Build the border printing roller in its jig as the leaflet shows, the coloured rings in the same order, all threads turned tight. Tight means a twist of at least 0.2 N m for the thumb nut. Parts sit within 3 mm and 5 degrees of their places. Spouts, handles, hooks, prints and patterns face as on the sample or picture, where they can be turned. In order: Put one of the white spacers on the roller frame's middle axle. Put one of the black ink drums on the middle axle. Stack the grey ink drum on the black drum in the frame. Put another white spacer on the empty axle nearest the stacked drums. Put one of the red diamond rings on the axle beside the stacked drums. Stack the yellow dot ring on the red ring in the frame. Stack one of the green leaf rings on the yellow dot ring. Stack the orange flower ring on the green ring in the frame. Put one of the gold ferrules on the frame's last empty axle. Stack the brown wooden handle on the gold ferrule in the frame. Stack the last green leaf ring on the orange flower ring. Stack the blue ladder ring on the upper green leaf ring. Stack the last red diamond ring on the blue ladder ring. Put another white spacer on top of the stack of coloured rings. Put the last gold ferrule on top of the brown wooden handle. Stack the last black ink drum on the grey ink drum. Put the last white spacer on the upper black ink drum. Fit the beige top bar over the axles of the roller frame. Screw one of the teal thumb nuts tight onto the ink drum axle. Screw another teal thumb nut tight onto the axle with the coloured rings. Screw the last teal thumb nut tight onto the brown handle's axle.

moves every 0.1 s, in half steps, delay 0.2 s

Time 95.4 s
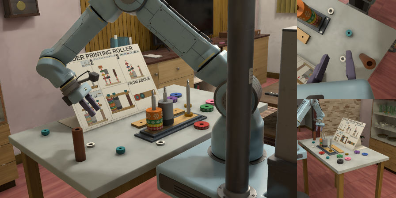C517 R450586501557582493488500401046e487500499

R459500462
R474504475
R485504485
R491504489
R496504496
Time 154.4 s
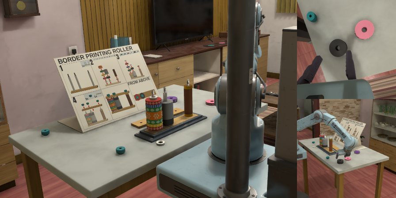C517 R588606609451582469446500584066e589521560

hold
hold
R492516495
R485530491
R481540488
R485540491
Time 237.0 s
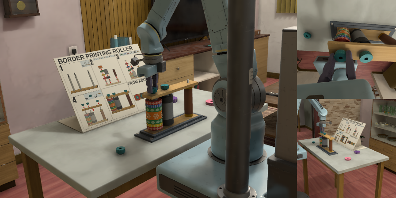C517 R504579537501600499564500577027e543469496

hold
hold
R500500502500484500510
R499500506500464500508
R495500508500438500500
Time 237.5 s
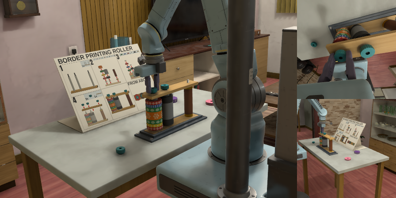C517 R504579537501600499573500568027e543469496

R491502505500416500500
R487502505500402500500
R486500503500396500500
R486500499500394500500e508502517
R486500495500392500500
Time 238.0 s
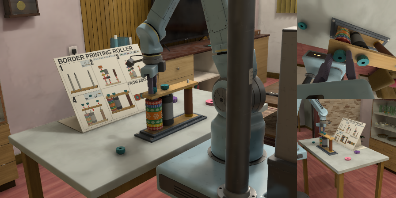C517 R502579538501600500510500600035e543469499

R488500495500390500500
R487500491498392500500
R491500489498394500500
R493500489500392500500
R495500487500392500500
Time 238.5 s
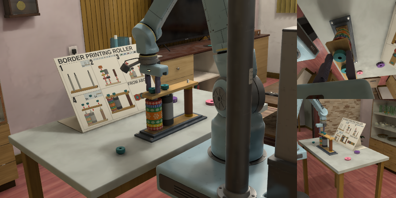C517 R498579537500600499420501560035e545470502

R499500486500392500500e515500507
R502500484500390500500e517500508
R505500486500390500500e518500506
R507500487500390500500e518498506
R509500489500392500500e520498506
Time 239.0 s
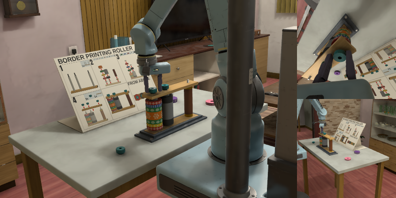C517 R498579533500600499408500461035e548470504

R511500491500392500500
R513500495500392500500
R514500497500392502500
R516500500500392500500e531504517
R516500503500390500500
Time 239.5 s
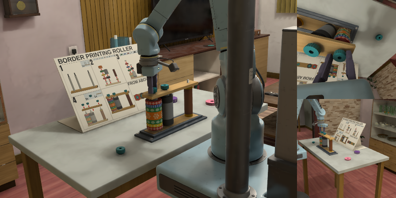C517 R501579531500600500486500401035e554470506

R513500507500390500500
R511500507500392500500
R509500509500394500500
R507500513500392500500e539524550
R505500515500392500500
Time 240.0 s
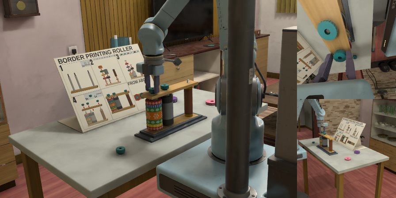C517 R504578532500600500578500438035e563473514

R502500516498392500500
R499500514498394500500
R495502514500398500500
R495502512500408500500
R493500505500430500500
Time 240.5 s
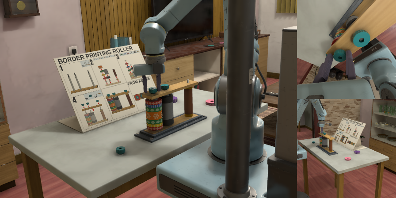C517 R505578536500600499594500534035e572481528

R494500501500456500500
R496500500500478500500
hold
hold
hold
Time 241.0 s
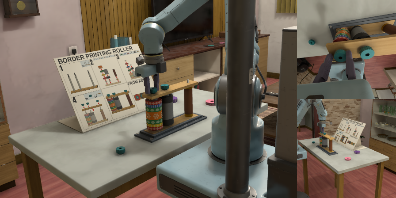C517 R504578537500600500568500574035e573485532

hold
hold
R500500498
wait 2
R500500496500516500483
R503500494500536500500
R503500492500560500500
R505500492500582500500
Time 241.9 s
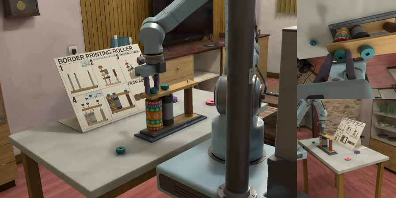C517 R504578537500600500577500564028e573483531

R503500490500598500500
R501500488500604500500e476474458
R499500488500608500500
R497500488500608500500
R493500489500610500500
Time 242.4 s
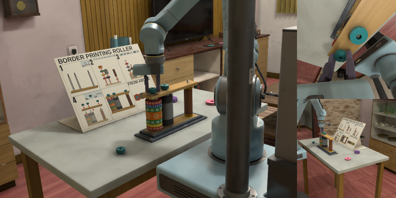C517 R505578534500600499598500479027e566476520

R491500491500608500500
R491500493500608500500
R488500495500608500500
R488500497500606500500
R488500499500608500500
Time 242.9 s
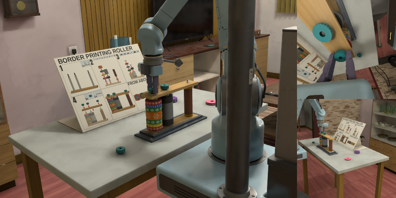C517 R502579531499600499531500405027e557471508

R486500503500610498500
R487500505500610500500e478500496
R489500507500606500500
R491500507500606500500
R493500509500608500500
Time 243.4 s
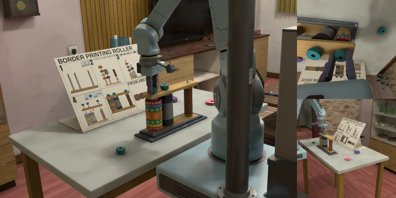C517 R499579532500600500434500425027e550470504

R495500512498608500500
R497500512498608500500
R499500512498608500500
R503500512500610500500
R505500513500610500500
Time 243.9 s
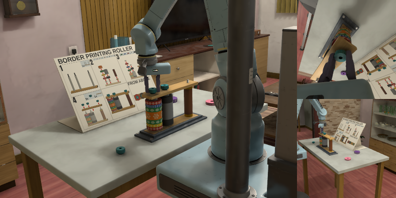C517 R498579535500600500402500518027e545470502

R507500511500608500500
R509500509500606500500e498500496
R509500507500608500500
R512500505500610500500
R512500501500610502500
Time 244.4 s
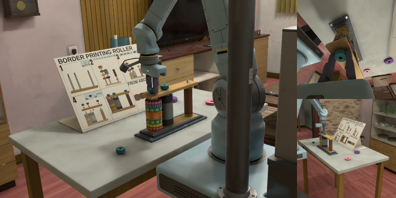C517 R500579538501600499465501594027e543469500

R512500499500608502500
R510500497500602500500
R509500495500592500500
R506500497500570500500
R504500496500550500500
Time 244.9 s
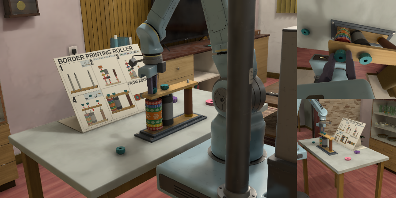C517 R503579537501600499557500582027e542469497

R502500496500528500500
hold
hold
R500500502500484500510
R500500504500464500508
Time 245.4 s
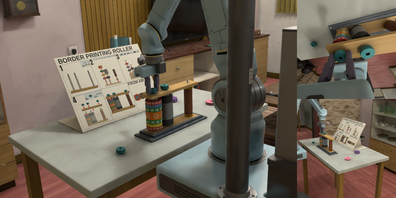C517 R504579537500600500574500567028e542468496

R495500506500438500500
R491500507500416500500
R487502505500402500500e506504521
R486502503500394500500
R486500501500390500500
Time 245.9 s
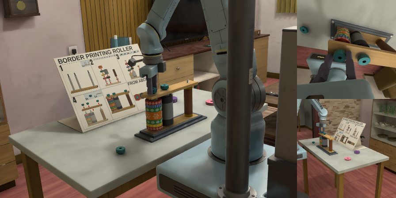C517 R502579538500600500519500598036e543469499

R484498497500390500500
R487500493500390500500
R489500491500390500500
R491500487500388500500
R495500487500388500500e513502511
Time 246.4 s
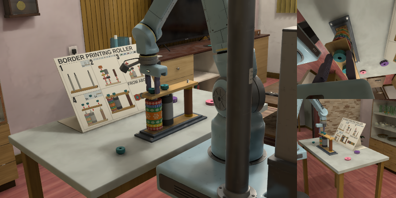C517 R498579537500600500424500565036e544470502

R497500486500388500500e515502513
R499500486500390500500
R501500486500394500500
R505500488500404500500
R507500493500426500500
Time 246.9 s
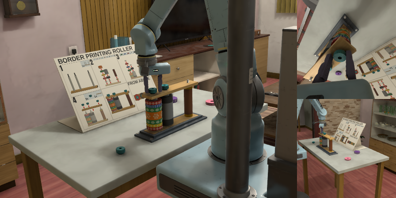C517 R498579533500600499406499467036e547470504

R506500497500450500500
R504500498500474500500
hold
hold
hold
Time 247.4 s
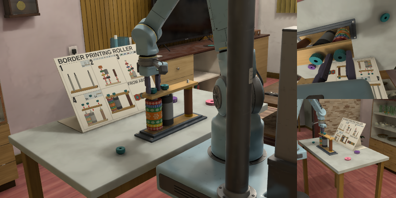C517 R499579532500600499428499431036e549470504

hold
R500500502500516500483
R500500504500534500500
R497500506500554498500
R497500508500570498500
R497500510500566500500
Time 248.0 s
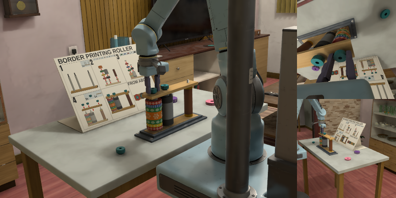C517 R499579532500600499417499444029e548470504

R497500508500554500500
R499500506500550500500
R499500506500550500500
R501500506500548500500
R501500506500548500500e500502500
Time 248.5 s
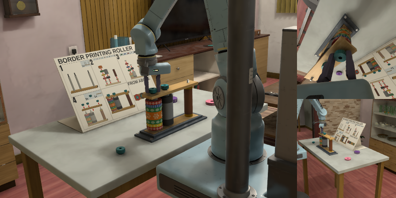C517 R498579534500600499400500495028e546470503

R502500504500548500500
R502500504500546500500
R502500504500540500500
R502500504500536500500
R502500504500524500500
